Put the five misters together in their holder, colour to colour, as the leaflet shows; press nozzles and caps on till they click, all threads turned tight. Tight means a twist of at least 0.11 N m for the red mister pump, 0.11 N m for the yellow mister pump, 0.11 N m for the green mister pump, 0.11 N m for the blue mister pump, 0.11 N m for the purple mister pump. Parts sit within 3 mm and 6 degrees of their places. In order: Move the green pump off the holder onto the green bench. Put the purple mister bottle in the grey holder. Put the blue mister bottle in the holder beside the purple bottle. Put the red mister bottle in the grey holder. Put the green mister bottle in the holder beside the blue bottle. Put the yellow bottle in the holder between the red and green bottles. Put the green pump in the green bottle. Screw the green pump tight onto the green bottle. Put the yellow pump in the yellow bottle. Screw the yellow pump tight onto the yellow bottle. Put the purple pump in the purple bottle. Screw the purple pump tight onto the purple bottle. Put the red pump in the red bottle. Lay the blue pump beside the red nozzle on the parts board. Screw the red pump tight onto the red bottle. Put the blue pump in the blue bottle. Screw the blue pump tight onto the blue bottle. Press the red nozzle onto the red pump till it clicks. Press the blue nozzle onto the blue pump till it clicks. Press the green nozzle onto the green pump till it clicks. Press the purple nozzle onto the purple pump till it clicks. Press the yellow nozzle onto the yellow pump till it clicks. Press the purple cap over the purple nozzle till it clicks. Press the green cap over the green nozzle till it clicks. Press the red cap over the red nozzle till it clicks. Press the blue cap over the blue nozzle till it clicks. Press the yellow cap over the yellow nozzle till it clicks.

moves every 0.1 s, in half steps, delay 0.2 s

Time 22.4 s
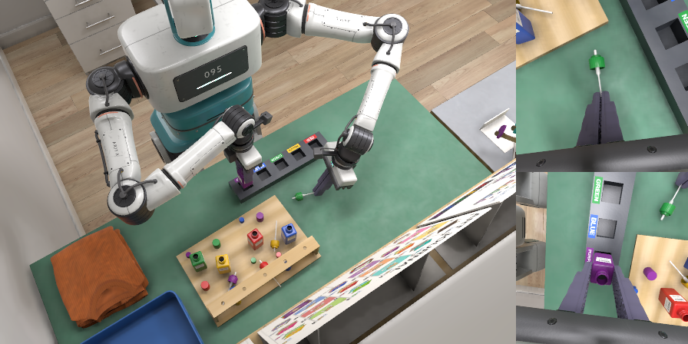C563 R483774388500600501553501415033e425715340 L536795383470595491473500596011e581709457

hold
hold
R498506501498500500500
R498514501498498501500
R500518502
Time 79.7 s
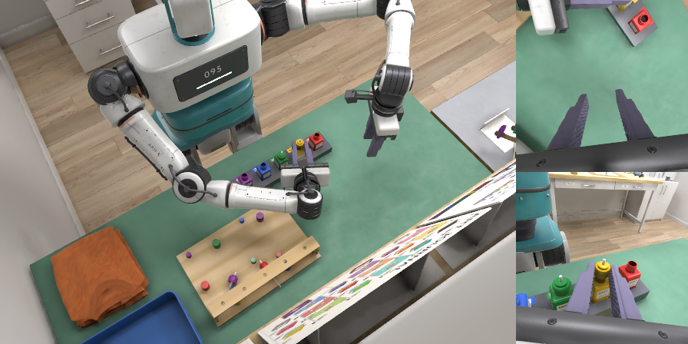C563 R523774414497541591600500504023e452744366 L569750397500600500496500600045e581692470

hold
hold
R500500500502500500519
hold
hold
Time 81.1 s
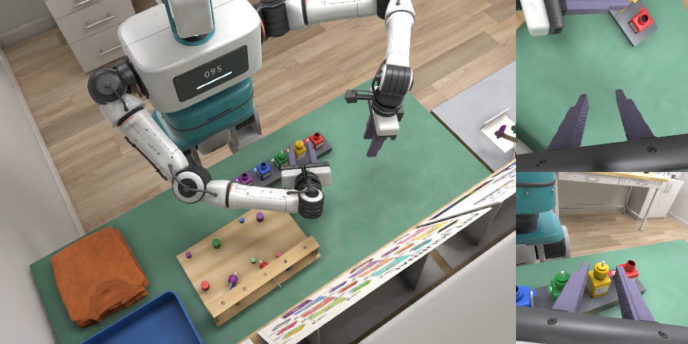C563 R524771411496552585598486513042e452738363 L569750396500600500496500600045e581692470

R501488506437434444500
R499494512437426452500
R499502514437422463500e537426517
R499514514438420473500e544426531
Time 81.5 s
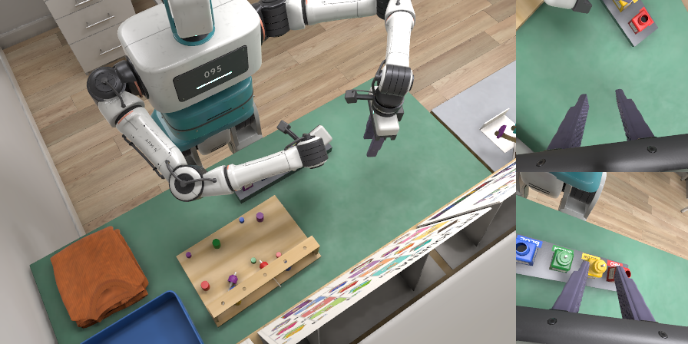C563 R524767411497588548565465567042e456725361 L569750397500600500496500600045e581692470

R500520508448432484500e539448536
R499518504469460493500e523472524
R500508500488484499500e508490510
hold
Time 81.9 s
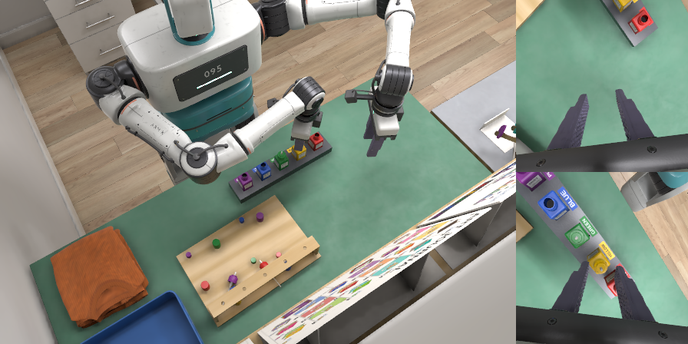C563 R524770414499600506514494599042e463713367 L569750397500600500496500600045e581692470

hold
hold
hold
R498522501496500499492e499492498
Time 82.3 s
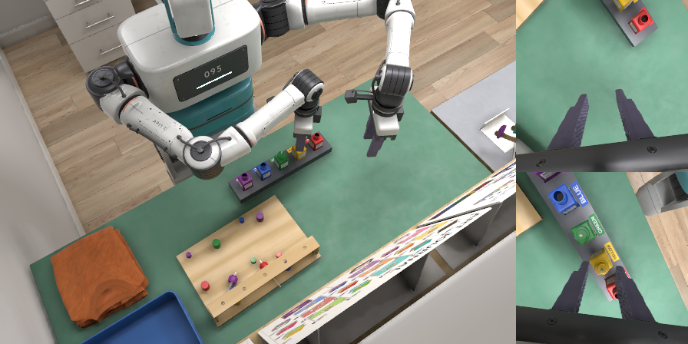C563 R524771414499600503510497599042e464713367 L569750397500600500496500600045e581692470

R498540501494500499460e500490498 Le498492500
R500526502497502497460e499494498
R500508500499500498460
R500500500500500500464
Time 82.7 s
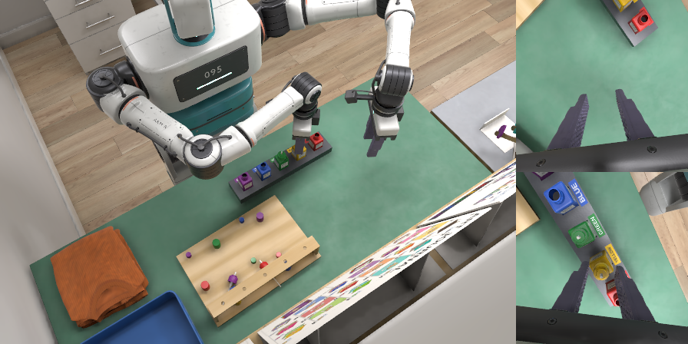C563 R523776414500600501511499599036e464712367 L569750396500600500496500600045e581691470

hold
hold
R500500500500506500500
R500502500500544500500e500476498
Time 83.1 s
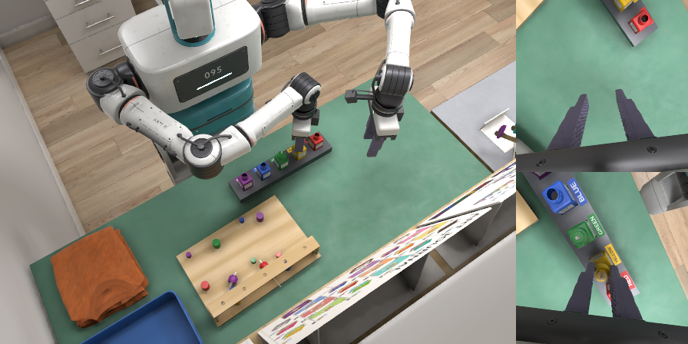C563 R523776414500600500511500599023e464712367 L569750397500600500496500600045e581692470

R500502500500584500500
R500500500500598500500
R500500500500602500500
R498500500502602500500
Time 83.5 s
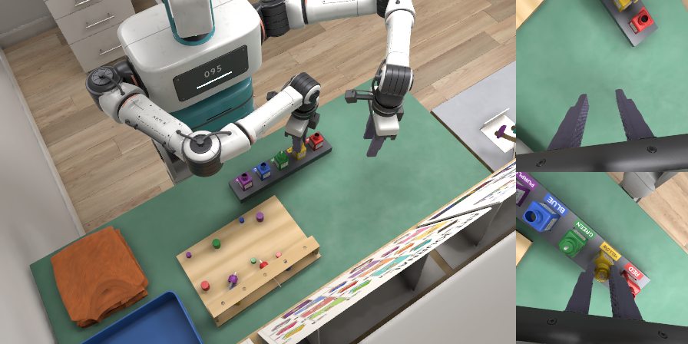C563 R523777414501600500559500581023e464708367 L569750397500600500496500600045e581691470

R498500500502602500500
R498500501501602502500
R500500502501602502500
R500500502500602502500
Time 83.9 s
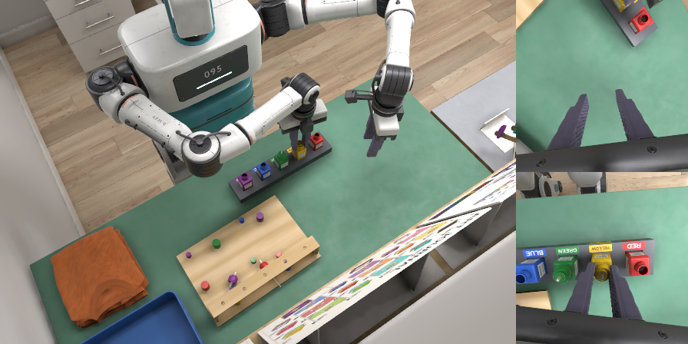C563 R523777414501600500599499515023e464708367 L569750396500600500496500600045e581691470

R500500502501602502500
R498500501502602500500
R498500501502604500500
R500500502502604500500
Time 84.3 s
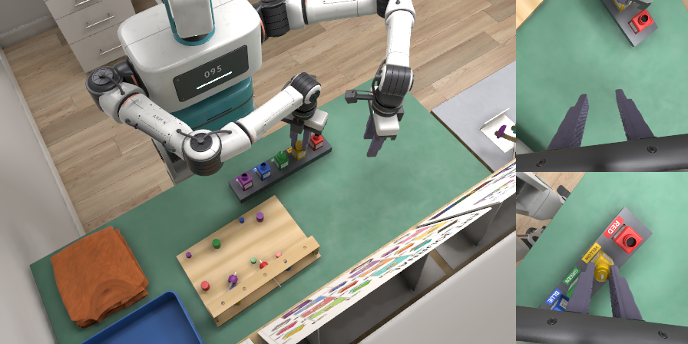C563 R523777414500600500580499440023e464707367 L569750396500600500496500600045e581691470

R500500502502602500500
R500500502502602500500
R500500502502602500500
R500500502502602500500
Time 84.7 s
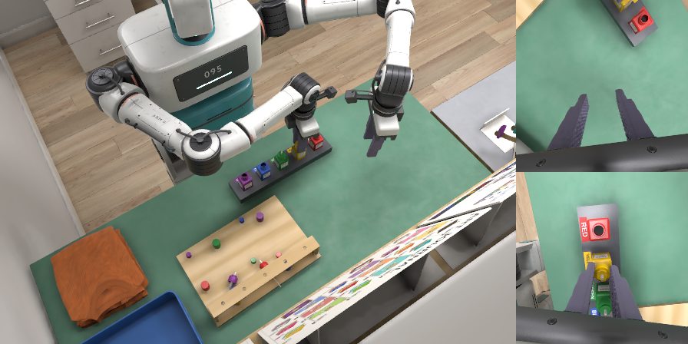C563 R523777413501600499513499401023e464707367 L569750396500600500496500600045e581691470

R500500502502602500500e502510500
R500500502502602500500
R500500502502602500500
R500502502502602500500
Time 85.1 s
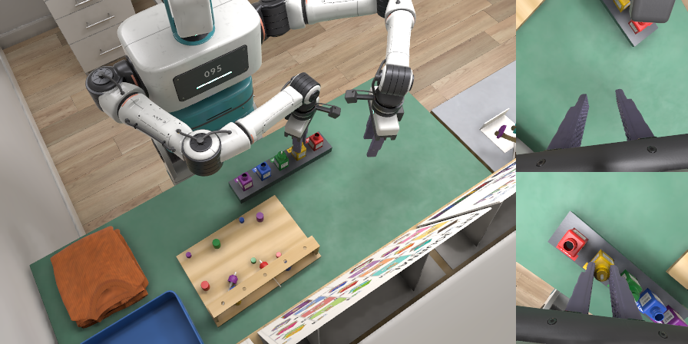C563 R523777413500600500439500421023e464708367 L569750396500600500496500600045e581691470

R500502502502602500500
R500500502502602500500
R500500502502602500500
R500500502502602500500
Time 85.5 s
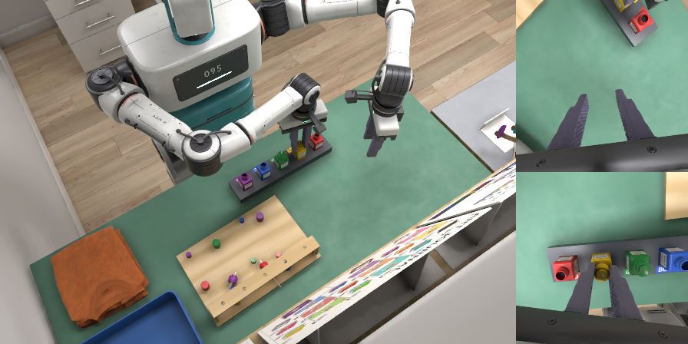C563 R523777413500600500401500487023e464707367 L569750396500600500496500600045e581691470

R500500502502596500510
R500500502502560500500
hold
hold
